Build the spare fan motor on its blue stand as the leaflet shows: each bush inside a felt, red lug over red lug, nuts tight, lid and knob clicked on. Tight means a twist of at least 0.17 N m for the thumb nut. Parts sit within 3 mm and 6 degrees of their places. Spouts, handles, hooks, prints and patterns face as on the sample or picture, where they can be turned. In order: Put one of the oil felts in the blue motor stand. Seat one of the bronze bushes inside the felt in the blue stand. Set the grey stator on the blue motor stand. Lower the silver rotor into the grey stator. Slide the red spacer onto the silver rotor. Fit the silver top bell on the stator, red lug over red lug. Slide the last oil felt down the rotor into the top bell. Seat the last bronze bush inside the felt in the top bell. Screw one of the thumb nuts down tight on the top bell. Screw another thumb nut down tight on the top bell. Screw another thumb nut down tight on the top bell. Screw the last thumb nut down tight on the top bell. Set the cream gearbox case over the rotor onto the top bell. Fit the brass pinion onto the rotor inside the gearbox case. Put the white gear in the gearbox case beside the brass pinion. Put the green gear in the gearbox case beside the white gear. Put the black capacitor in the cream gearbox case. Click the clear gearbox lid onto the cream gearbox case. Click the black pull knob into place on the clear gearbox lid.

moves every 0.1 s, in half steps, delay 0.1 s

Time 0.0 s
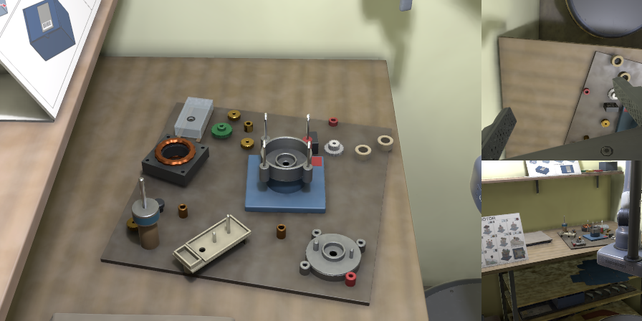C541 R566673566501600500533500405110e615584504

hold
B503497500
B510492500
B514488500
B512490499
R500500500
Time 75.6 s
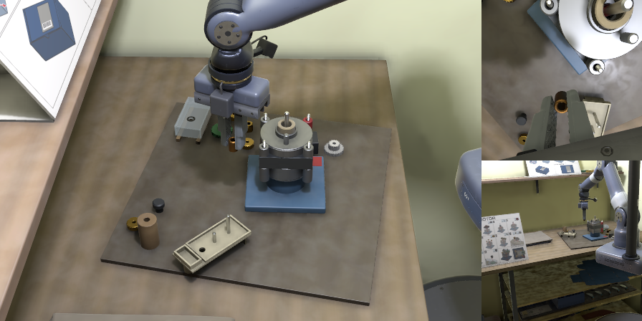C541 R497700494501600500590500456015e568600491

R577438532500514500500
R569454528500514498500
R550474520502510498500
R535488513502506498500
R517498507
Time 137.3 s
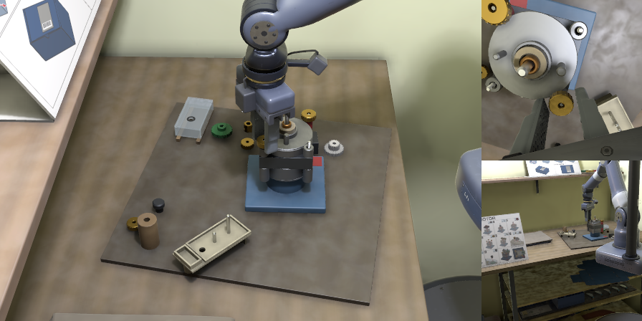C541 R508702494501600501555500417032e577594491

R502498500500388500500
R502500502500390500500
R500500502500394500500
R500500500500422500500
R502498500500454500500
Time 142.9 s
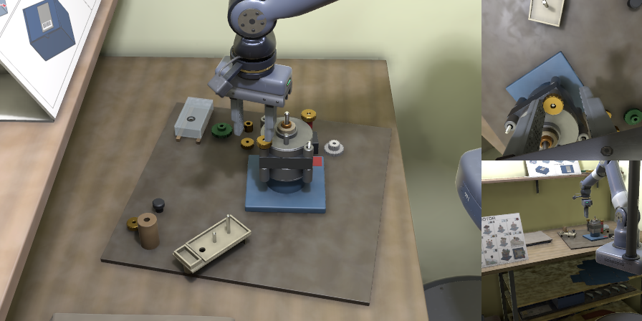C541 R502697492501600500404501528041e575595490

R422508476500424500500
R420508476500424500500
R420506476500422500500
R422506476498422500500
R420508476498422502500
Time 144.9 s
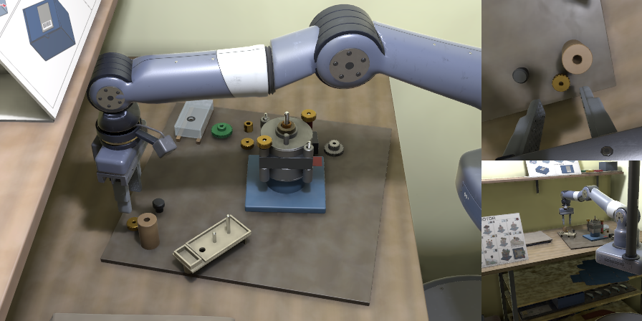C541 R452718477500600500479500402041e536647483

R502522502
R500536502
R500544502
R500548502
R502546502
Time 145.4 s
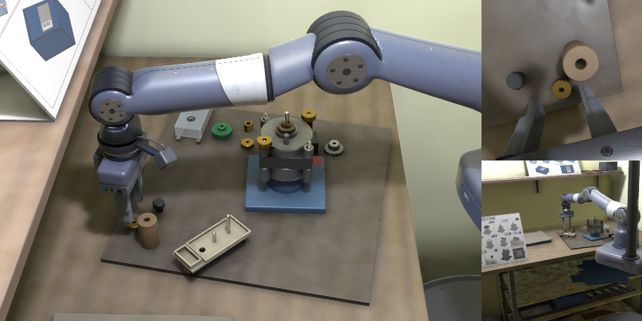C541 R452726477501600500479500402041e535650483

R502534500
R502524500
hold
hold
R502498500500500500460
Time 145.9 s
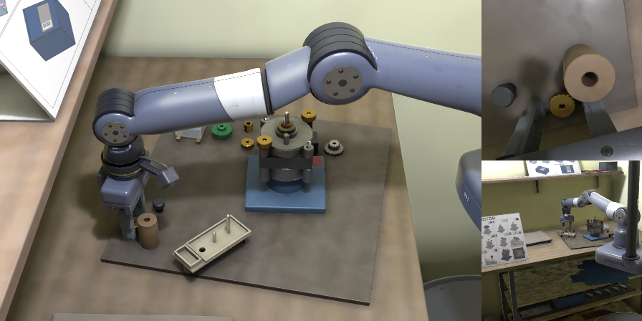C541 R452734478501600500479500402041e534655483

hold
hold
hold
hold
hold
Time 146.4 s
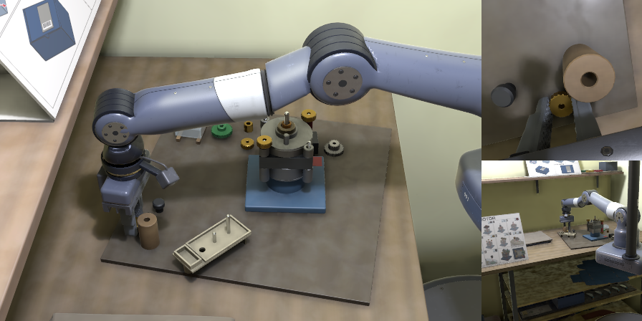C541 R452734477501600500479500402023e534655483

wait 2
R502480502
R502460502
R502434502
R504422502500498500500
R512432505500484500500
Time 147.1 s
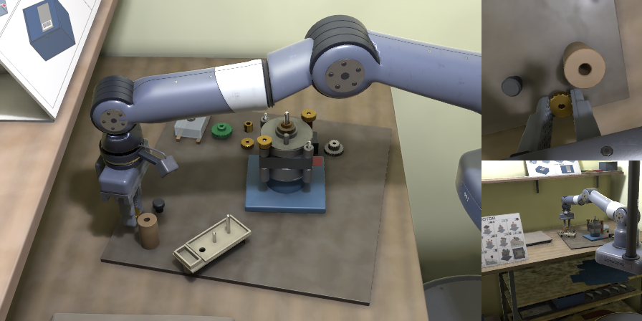C541 R452727478501600500479500402023e535651483

R525452514500468500500
R540468525500446500500
R553472532500428500500
R561474535500416500500
R565472537502412500500
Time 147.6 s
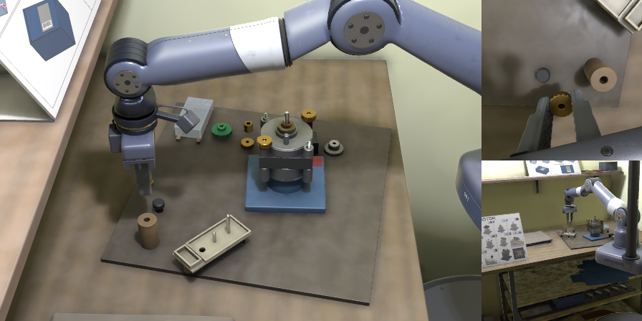C541 R460714482500600500517500401023e542632486

R565472539502412500500
R565474537500412498500
R563474537500412498500
R563474539500412500500
R565472539500410500500
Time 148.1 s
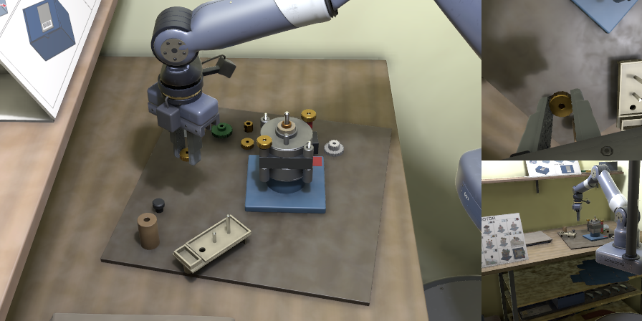C541 R477707492501600500584500446023e554613490

R565472539500412500500
R565474537500412500500
R565474537502412498500
R563474537502410500500
R563476537500412500500
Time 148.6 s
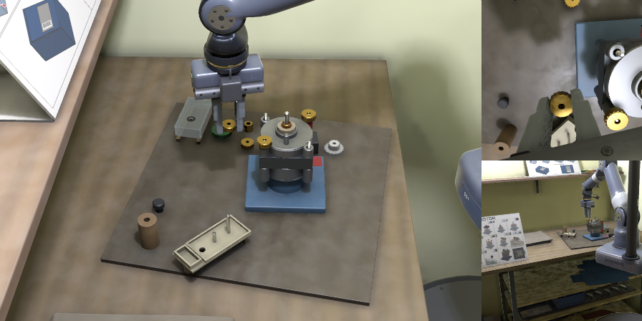C541 R495700503501600501596499527023e568600495

R557486533500424498500
R546494528500436498500
R534500519500452500500
R523502512500468500500
hold
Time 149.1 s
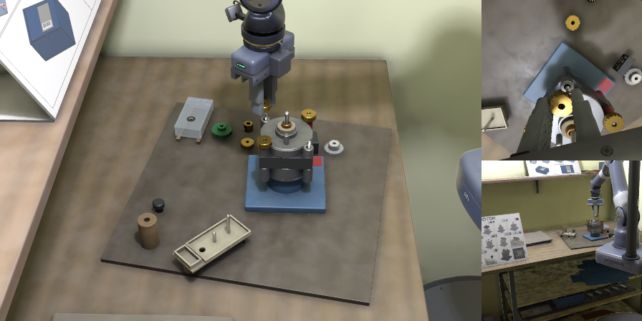C541 R508697511501600500560499580023e579594497

R502498502500496500500
R500498500
hold
hold
R498500504
R495502506
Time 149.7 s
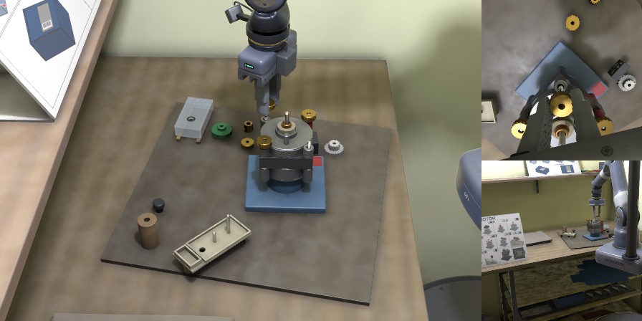C541 R509697512501600500554499584023e580593497

R496504504
R500506500
R502508500
R502508500
R502508500
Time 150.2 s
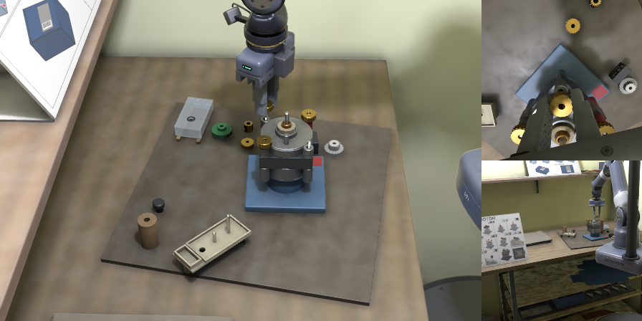C541 R509699512501600500554499584023e578594498

R502508500
R500510500
R500510502
R502508502
R502506500
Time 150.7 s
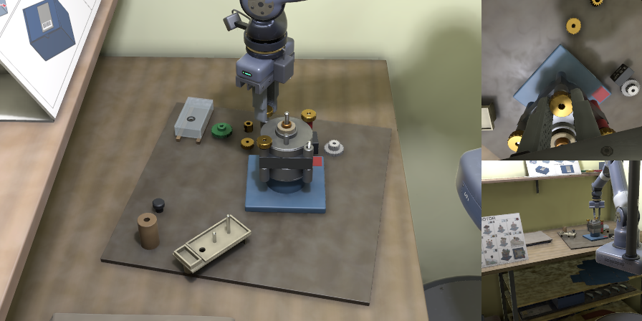C541 R509702513501600500554499584023e577595498

R502504500
hold
hold
R502500502500546500500
R502500502500592500500
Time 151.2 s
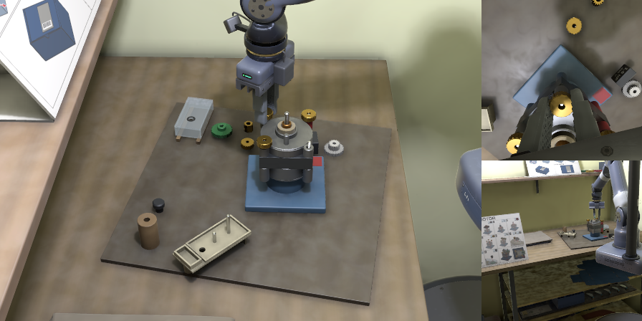C541 R509703512501600500557499582022e576595498

R502500502502610500500
R502500502502612500500
R502500502500610500500
R502500502500610500500
R502500502500610500500
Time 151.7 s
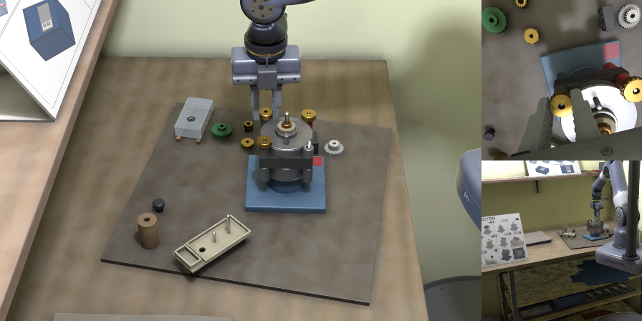C541 R509703512501600500600499494022e577595498

R502500502500612500500
R502502502500612500500
R502502502500610500500
R502502502500610500500
R502502502500610500500
